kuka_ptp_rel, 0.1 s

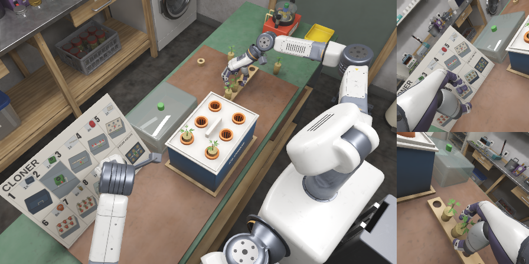R joints 98 67 -105 85 121 -53 -30, 575 -350 71, -11 14 -98, 76 65 0, 46, tips 14 16 125, 24 77 126, 6 78 125, -10 40 66, -22 39 59. L joints 77 72 -49 124 82 -88 35, 469 289 218, -2 1 -100, -97 24 3, 28, tips 15 -25 125, 23 -69 125, 7 -68 125, -10 -40 66, -21 -39 59. Torso joints 643. Base. Camera 37 406 1022, 41 -40 -82, -71 -71 -1

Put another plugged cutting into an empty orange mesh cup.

R: GRIP(43.7)
R: SET_thumb({thumb_x 0.5, thumb_y 2.5, thumb_z 0.0})
R: SET_index({index_x 0.0, index_y -3.0, index_z 0.0})
R: SET_middle({middle_x 0.0, middle_y -2.4, middle_z 0.0})
L: GRIP(28.3)
